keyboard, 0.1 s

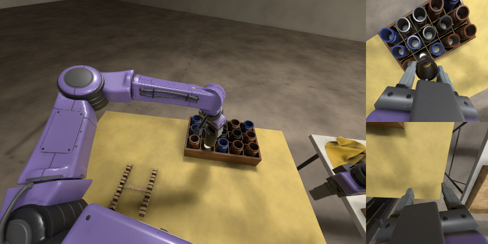R 459 481 122, 0 100 0, 100 0 9, 72. L 129 473 373, 21 96 18, 65 -1 -76, 53. Base. Head 18 49. Camera 702, 0 75 66, 100 0 0

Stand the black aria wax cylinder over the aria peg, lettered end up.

L> w1 x6
